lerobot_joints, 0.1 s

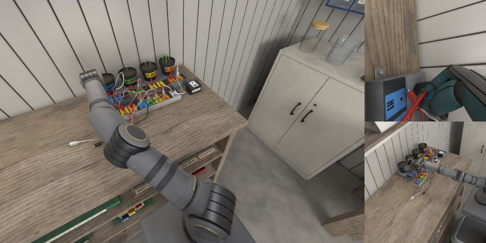R joints -38 60 -56 49 -137 -39 143, 715 127 83, 28 -43 -86, 87 48 5, 0, tips 7 36 102, 14 41 104, 5 37 57. Torso joints 480. Base. Head -30 49. Camera 8 120 570, 57 -34 -75, -51 -86 0
{"j1.pos": -38.1, "j2.pos": 60.4, "j3.pos": -56.2, "j4.pos": 48.8, "j5.pos": -137.5, "j6.pos": -39.0, "j7.pos": 142.5, "grip.pos": 0, "thumb_x.pos": 7.2, "thumb_y.pos": 36.4, "thumb_z.pos": 102.2, "index_x.pos": 14.5, "index_y.pos": 40.9, "index_z.pos": 103.5, "middle_x.pos": 5.2, "middle_y.pos": 36.8, "middle_z.pos": 56.6, "t1.pos": 480.0, "forward.pos": 0.0, "left.pos": 0.0, "turn_left.pos": 0.0, "pan.pos": -30.5, "tilt.pos": 48.7}

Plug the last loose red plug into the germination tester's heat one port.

{"j1.pos": -37.4, "j2.pos": 56.5, "j3.pos": -52.5, "j4.pos": 55.1, "j5.pos": -131.4, "j6.pos": -33.3, "j7.pos": 142.7, "grip.pos": 14, "thumb_x.pos": 12.9, "thumb_y.pos": 23.2, "thumb_z.pos": 104.4, "index_x.pos": 12.8, "index_y.pos": 55.5, "index_z.pos": 105.4, "middle_x.pos": 5.2, "middle_y.pos": 37.1, "middle_z.pos": 59.7, "t1.pos": 480.0, "forward.pos": 0.0, "left.pos": -0.1, "turn_left.pos": 0.0, "pan.pos": -30.4, "tilt.pos": 48.7}
